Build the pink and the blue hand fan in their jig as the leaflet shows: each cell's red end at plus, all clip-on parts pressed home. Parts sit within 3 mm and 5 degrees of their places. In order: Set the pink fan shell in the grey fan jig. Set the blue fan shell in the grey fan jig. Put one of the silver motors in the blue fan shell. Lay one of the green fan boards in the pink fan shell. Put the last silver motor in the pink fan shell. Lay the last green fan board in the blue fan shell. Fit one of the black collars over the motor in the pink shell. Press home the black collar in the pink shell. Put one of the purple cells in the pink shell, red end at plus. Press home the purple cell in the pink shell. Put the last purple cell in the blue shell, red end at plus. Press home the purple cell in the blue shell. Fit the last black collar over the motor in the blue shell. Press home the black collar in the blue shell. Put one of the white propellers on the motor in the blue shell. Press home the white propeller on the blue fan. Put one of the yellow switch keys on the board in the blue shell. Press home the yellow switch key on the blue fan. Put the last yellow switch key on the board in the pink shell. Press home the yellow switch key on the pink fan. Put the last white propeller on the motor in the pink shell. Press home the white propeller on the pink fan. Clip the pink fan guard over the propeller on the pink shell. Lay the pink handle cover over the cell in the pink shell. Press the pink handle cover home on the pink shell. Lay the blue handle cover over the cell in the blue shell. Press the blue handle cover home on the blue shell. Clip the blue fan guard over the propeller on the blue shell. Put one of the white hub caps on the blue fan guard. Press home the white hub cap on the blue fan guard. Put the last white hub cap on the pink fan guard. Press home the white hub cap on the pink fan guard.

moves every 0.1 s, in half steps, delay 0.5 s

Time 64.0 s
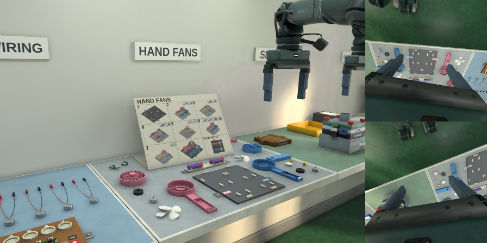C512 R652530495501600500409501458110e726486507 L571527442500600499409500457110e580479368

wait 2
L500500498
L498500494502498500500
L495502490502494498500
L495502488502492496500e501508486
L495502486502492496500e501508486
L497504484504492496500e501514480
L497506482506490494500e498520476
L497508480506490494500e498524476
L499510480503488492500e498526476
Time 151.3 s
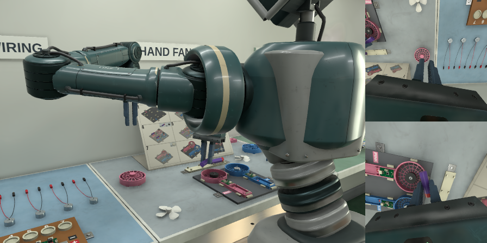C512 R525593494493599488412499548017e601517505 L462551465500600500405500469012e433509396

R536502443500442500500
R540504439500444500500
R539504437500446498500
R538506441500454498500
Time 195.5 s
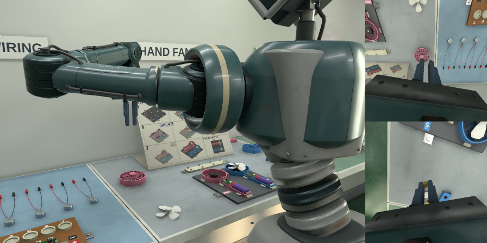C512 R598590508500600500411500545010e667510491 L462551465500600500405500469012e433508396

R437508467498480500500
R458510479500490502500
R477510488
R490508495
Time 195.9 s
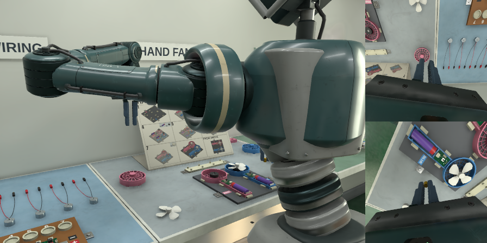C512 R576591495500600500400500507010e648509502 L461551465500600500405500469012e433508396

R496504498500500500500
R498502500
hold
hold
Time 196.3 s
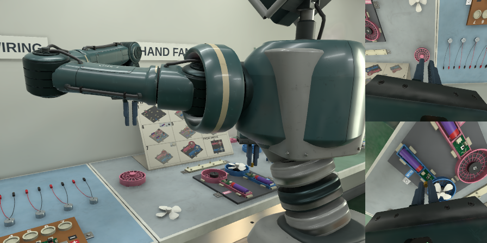C512 R564593488500600499400500493010e633511506 L461551465500600500405500469012e433508396

hold
R500508500
R500518500
R500520500
R500516500
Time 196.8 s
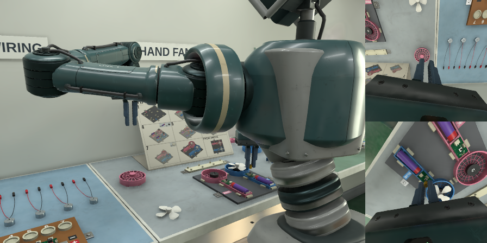C512 R563594488500600499400500493010e631512506 L462551465500600500405500469012e433508396

R500510500
R500508500
hold
hold
R502502500500500500509
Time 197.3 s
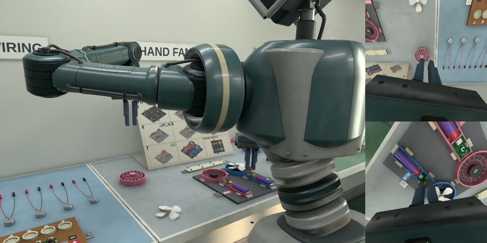C512 R563597488500600499400500494010e631513507 L461551465500600500405500469012e433508396

hold
hold
hold
R500498500
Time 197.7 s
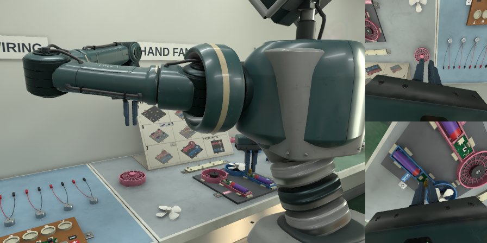C512 R563598488500600499400500494010e630514507 L462551465500600500405500469012e433508396

R502486498
R502476498
R502482500
hold
R500500500
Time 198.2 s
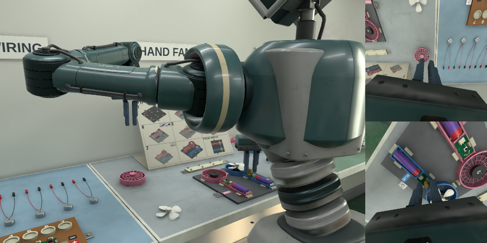C512 R563598488500600499400500494019e631514507 L461551465500600500405500469012e433508396

hold
R500500500500500498481
R500500500
hold
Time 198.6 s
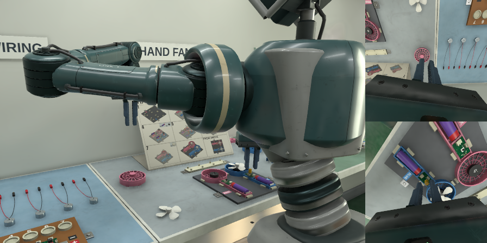C512 R563595488500600499400500494019e632512506 L462551465500600500405500469012e433508396

hold
hold
hold
hold
R500504500
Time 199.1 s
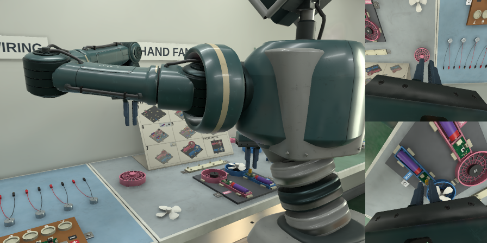C512 R563595487500600499400500494009e631512507 L461551465500600500405500469012e433508396

R500510500
R500516500e494502500
R500520500
R500524500
R502526500
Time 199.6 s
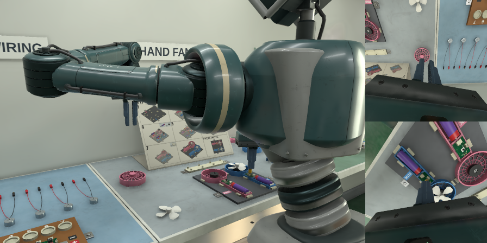C512 R563595488500600499400500494000e631512507 L462551465500600500405500469012e433508396

R502532500
R500536500
hold
hold
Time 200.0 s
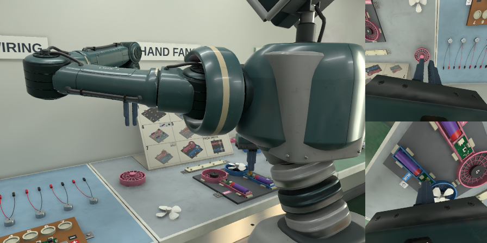C512 R563597488500600500400500494000e630513507 L462551465500600500405500469012e433509396

R500512500498500500500
R500490500
R500486500
R500488498
hold
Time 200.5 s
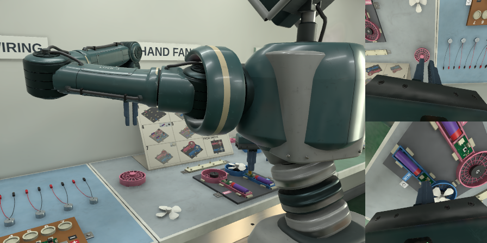C512 R563597488500600500400500493000e630513507 L462551464500600500405500469012e434509396

hold
R511488509500504500530
R526476520500510500500
R549478539500522500500
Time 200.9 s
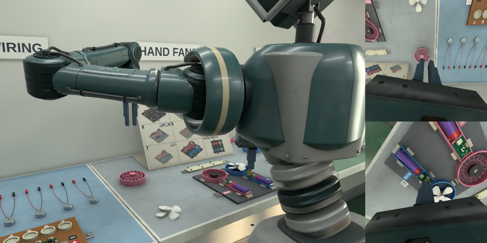C512 R563595488500600499400500493000e631512507 L461551465500600500405500469012e433509396

R570486557500534500500
R585492566500546500500e590490467
R587496568500552500500e584492464
R587498570500558500500
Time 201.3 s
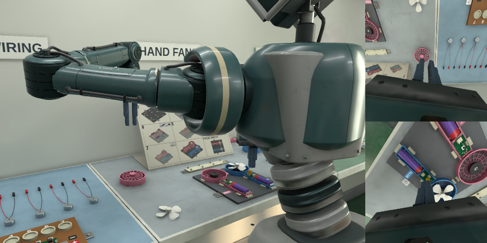C512 R565593489500600499400500496004e632511506 L461551465500600500405500469012e433509396

R589500570500560498500
R589502572500560498500
R587502570500556500500
R585506568500550500500
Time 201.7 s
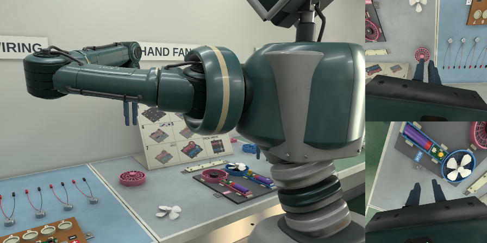C512 R580590501500600499403500524030e648509502 L462551465500600500405500469012e433509396

R579510562500542500500e526504478
R562514550502530500500e515502487
R545514537502518500500
R530516522500508498500
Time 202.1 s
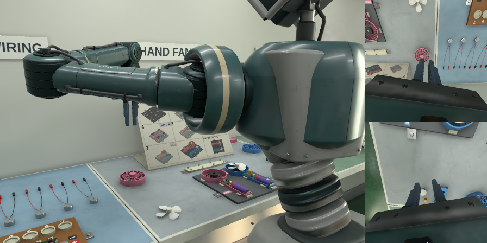C512 R596590515500600499419501559030e664510493 L462551465500600500405500469012e433508396

R515514511
R504508506
hold
hold
